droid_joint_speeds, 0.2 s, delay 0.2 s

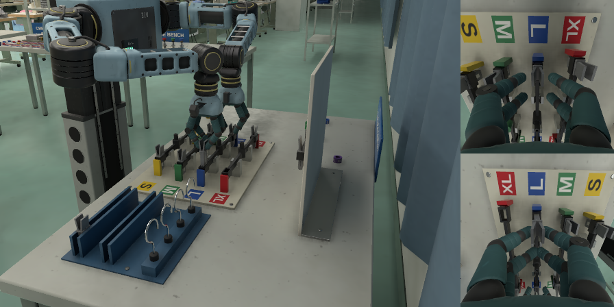R joints 79 43 -87 102 -98 89 48, 465 -157 116, -2 -1 -100, -98 -19 2, 8, tips 19 -12 130, 19 13 130, -19 5 128, -19 -5 128. L joints 92 25 -106 102 -92 74 87, 427 50 86, 0 0 -100, 98 17 0, 32, tips 19 24 131, 19 -24 130, -19 -24 131, -19 24 131. Torso joints 728. Base. Camera 1000 -1007 523, -44 80 -40, 88 48 0

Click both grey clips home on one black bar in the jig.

[0.00, 0.00, 0.00, 0.00, 0.00, 0.00, 0.00, 1.00, 0.000, 0.000, 0.000, 0.000, 0.000, 0.005, 0.000, 0.000, 0.000, 0.000, 0.000, 0.000, -0.01, 0.01, -0.01, 0.00, -0.01, -0.01, -0.01, 0.87, 0.000, 0.023, -0.004, 0.000, -0.020, -0.005, 0.000, -0.020, -0.005, 0.000, 0.019, -0.005, 0.000, 0.000, 0.000, 0.00]
